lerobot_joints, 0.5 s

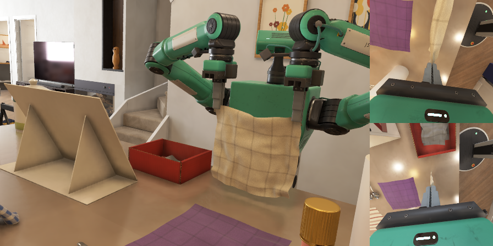R joints 117 12 -87 78 -66 102 -20, 571 17 1170, 0 1 -100, -100 1 0, 2. L joints 121 42 -94 92 113 -106 -38, 572 236 1168, 1 1 -100, -100 2 -1, 2. Torso joints 551. Base. Camera 1329 427 1286, -81 -55 -20, -57 82 6
{"right_j1.pos": 116.6, "right_j2.pos": 12.3, "right_j3.pos": -87.2, "right_j4.pos": 78.4, "right_j5.pos": -65.6, "right_j6.pos": 102.5, "right_j7.pos": -19.9, "right_grip.pos": 2, "left_j1.pos": 120.9, "left_j2.pos": 42.1, "left_j3.pos": -93.5, "left_j4.pos": 92.2, "left_j5.pos": 113.2, "left_j6.pos": -106.1, "left_j7.pos": -38.3, "left_grip.pos": 2, "t1.pos": 551.3, "forward.pos": 0.0, "left.pos": 0.0, "turn_left.pos": 0.0}

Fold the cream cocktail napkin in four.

{"right_j1.pos": 117.6, "right_j2.pos": 14.3, "right_j3.pos": -85.7, "right_j4.pos": 86.0, "right_j5.pos": -63.4, "right_j6.pos": 101.8, "right_j7.pos": -13.9, "right_grip.pos": 0, "left_j1.pos": 122.2, "left_j2.pos": 45.7, "left_j3.pos": -92.2, "left_j4.pos": 99.7, "left_j5.pos": 115.8, "left_j6.pos": -106.5, "left_j7.pos": -33.6, "left_grip.pos": 0, "t1.pos": 551.9, "forward.pos": 0.0, "left.pos": 0.0, "turn_left.pos": 0.0}
